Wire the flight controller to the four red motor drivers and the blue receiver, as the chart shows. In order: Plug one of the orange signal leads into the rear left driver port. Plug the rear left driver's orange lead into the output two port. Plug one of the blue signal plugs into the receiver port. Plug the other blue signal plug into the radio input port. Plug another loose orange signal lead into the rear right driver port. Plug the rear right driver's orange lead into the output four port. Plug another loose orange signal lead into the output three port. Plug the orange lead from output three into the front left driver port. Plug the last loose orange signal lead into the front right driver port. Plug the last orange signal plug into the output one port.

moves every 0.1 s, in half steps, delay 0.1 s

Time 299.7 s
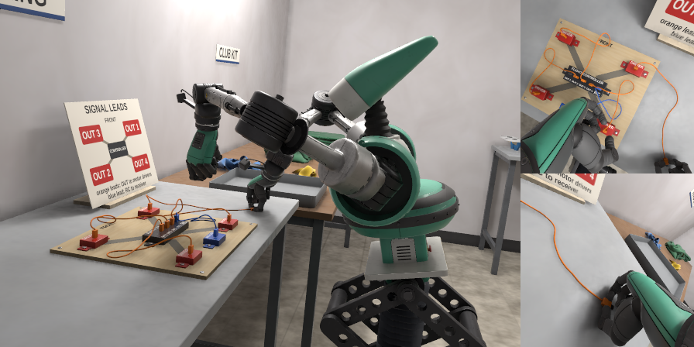C510 R506605649500600500457500590002t518534606i518559607m506544566r490540558l479540553e557523692 L475565595541569559552429547012t518472607i517434608m506456574r490460566l478461559e506521501

R502486500t501507497m500501498r499501499l500501499 L502500502
R497472497498498502500
R492460490495496507500e516482500
R483448479492492512500r500502499l500501499
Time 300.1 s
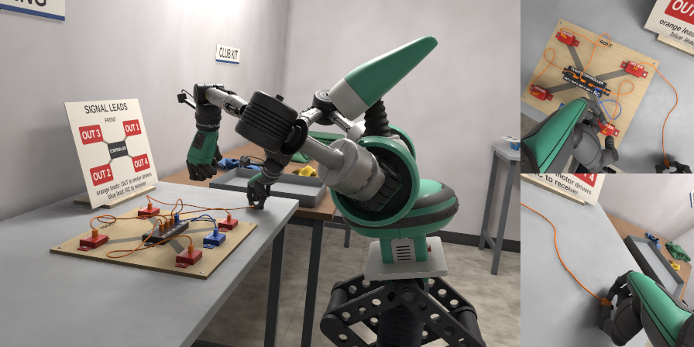C510 R506602649500600500457500590002t518534606i518558607m506545563r490541557l478541552e558522693 L476565595540570560553429547012t518472607i517434608m506456574r490460566l478461559e506521501

R475440469488486519500
R468436460485484526500
R464436457484482528500
R458444452484482528500
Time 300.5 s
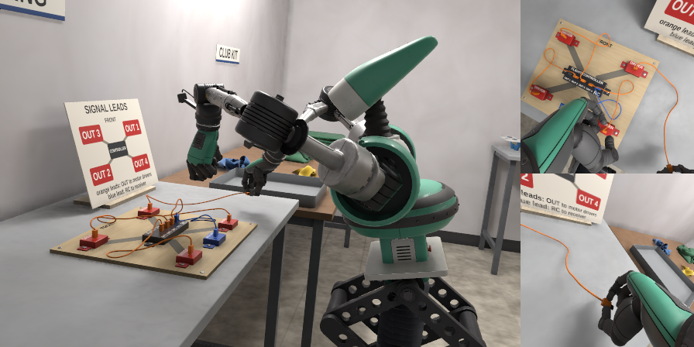C510 R500590642487599491449501586002t518534606i518558607m506545563r490543556l478542551e563519693 L476565595540570560553429547012t518472607i517434608m506456574r490460566l478461559e506521501

R455454445484482528500
R450468440484482528500e487492489
R447478436484482528500
R445482437484482530500
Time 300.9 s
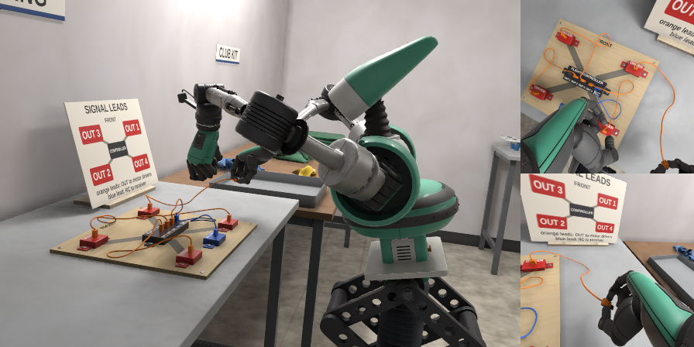C510 R490579630469592477438499579002t518534606i518558607m506545563r490543556l478542551e563518692 L476565595540570559553429547012t518472607i517434608m506456574r490460566l478461559e506521501

R444484435482480531500
R445484437482482529500
R447486438483482526500
R456490448487486523500
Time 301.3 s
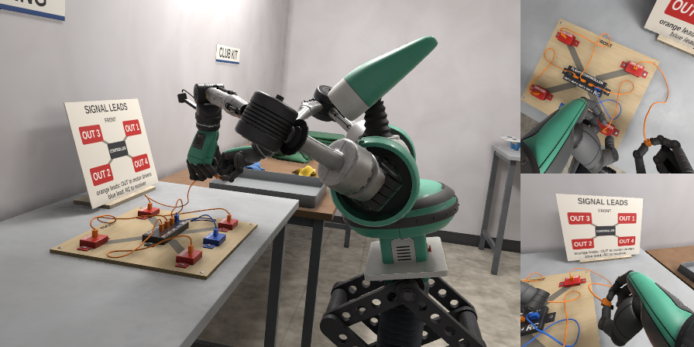C510 R476575614454579460428493569002t518534606i518558607m506545563r490543556l478542551e554520688 L476565595540570559553429547012t518472607i517434608m506456574r490460566l478461559e506521501

R469492464490490519500e478508486
R483494479494494512500
R494498491
hold
